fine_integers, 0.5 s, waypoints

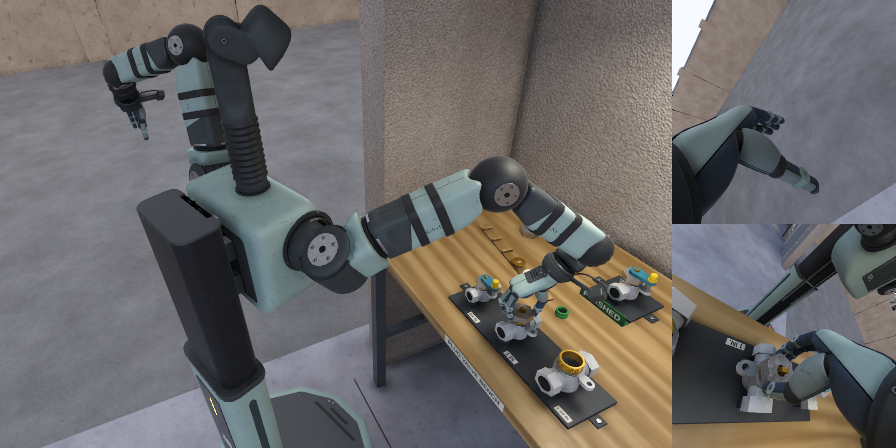R 394 -430 85, 1 -1 -100, -68 73 -1, 36, tips 10 15 104, 20 62 105, 5 64 105, -9 36 47. L 73 628 320, 0 3 -100, -31 -95 -3, 81, tips 13 10 103, 18 -89 104, 3 -89 105, -11 -90 102. Base. Camera -306 -670 810, 52 62 -58, 73 -68 -7
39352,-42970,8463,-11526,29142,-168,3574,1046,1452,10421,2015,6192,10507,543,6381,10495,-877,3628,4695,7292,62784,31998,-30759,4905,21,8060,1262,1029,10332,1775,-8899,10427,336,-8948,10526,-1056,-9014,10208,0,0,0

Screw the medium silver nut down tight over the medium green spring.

39325,-42594,8064,5203,30957,-91,2085,1564,5355,8855,1783,4345,9987,406,4425,9806,-876,3636,4697,7423,62883,31930,-30767,4905,48,8060,1260,1027,10332,1776,-8898,10428,336,-8947,10526,-1057,-9014,10208,0,0,0
